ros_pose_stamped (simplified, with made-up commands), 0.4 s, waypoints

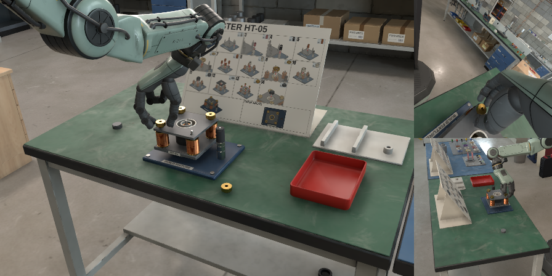R 590 182 111, 0 0 -100, -60 80 0, 29, tips 20 32 148, 31 81 150, 8 80 150, -14 48 80. Base. Camera 18 -589 565, 60 64 -47, 71 -71 -5
pose: {position: {x: 0.5895, y: 0.1825, z: 0.1107}, orientation: {x: -0.317, y: 0.948, z: 0.001, w: 0.001}}
gripper: {position: 0.0292}
thumb: {thumb_x: 0.0198, thumb_y: 0.0320, thumb_z: 0.1485}
index: {index_x: 0.0309, index_y: 0.0805, index_z: 0.1499}
middle: {middle_x: 0.0077, middle_y: 0.0800, middle_z: 0.1498}
ring: {ring_x: -0.0136, ring_y: 0.0481, ring_z: 0.0796}
base: {forward: 0.0000, left: 0.0000, turn_left: 0.000}

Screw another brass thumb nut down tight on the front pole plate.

pose: {position: {x: 0.5901, y: 0.1822, z: 0.1104}, orientation: {x: -0.246, y: 0.969, z: 0.001, w: 0.001}}
gripper: {position: 0.0158}
thumb: {thumb_x: 0.0199, thumb_y: 0.0413, thumb_z: 0.1485}
index: {index_x: 0.0309, index_y: 0.0755, index_z: 0.1499}
middle: {middle_x: 0.0077, middle_y: 0.0750, middle_z: 0.1498}
ring: {ring_x: -0.0135, ring_y: 0.0480, ring_z: 0.0798}
base: {forward: -0.0001, left: 0.0000, turn_left: 0.000}
